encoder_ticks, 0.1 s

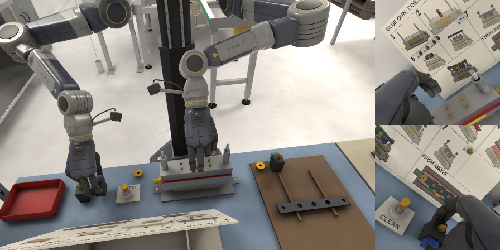R joints 66 80 -110 99 45 -45 54, 519 -287 912, 1 0 -100, 100 0 1, 40, tips 15 18 124, 24 74 125, 7 74 125, -10 42 56, -22 42 51. L joints 15 91 -102 92 52 -73 87, 531 -1 995, 1 0 -100, -100 1 -1, 60, tips 15 -9 125, 24 -84 125, 7 -84 125, -10 -40 66, -21 -39 60. Torso joints 630. Base. Camera 920 -44 1483, -72 5 -69, 11 99 -4
2804,2959,795,3179,2557,1539,2665,40,15,18,124,24,74,125,7,74,125,-10,42,56,-22,42,51,2220,3087,892,3099,2640,1223,3035,60,15,-9,125,24,-84,125,7,-84,125,-10,-40,66,-21,-39,60,630,0,0,2048

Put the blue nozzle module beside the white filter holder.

2801,2955,794,3175,2554,1541,2665,25,17,47,117,22,60,122,6,59,120,-11,43,56,-22,42,51,2219,3081,888,3097,2632,1226,3037,60,15,-8,124,24,-85,125,7,-84,125,-10,-40,66,-21,-39,60,630,0,0,2048
